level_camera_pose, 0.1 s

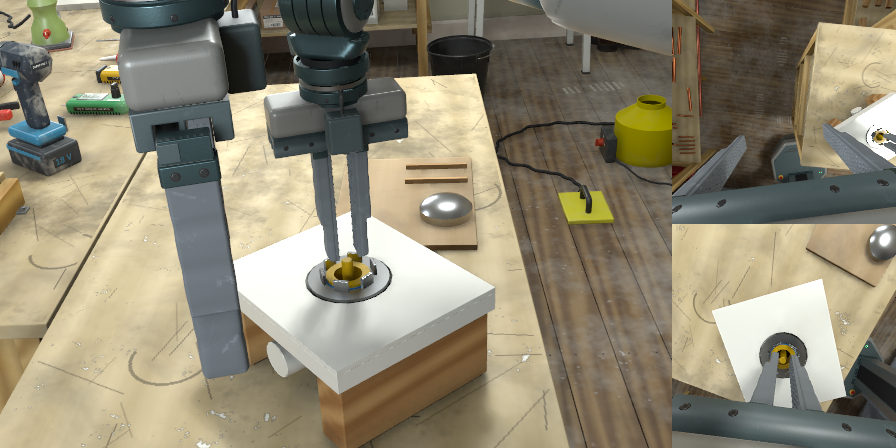R -25 461 765, 0 100 0, 98 0 21, 19. L -95 283 434, 0 100 0, -18 0 98, 128. Base. Camera 613, -4 50 87, 100 8 0
R494615441500600500598500521019 L476571358500600500482500598128 B500500500

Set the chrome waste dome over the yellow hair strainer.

R498611450500600500598500521019 L476571359
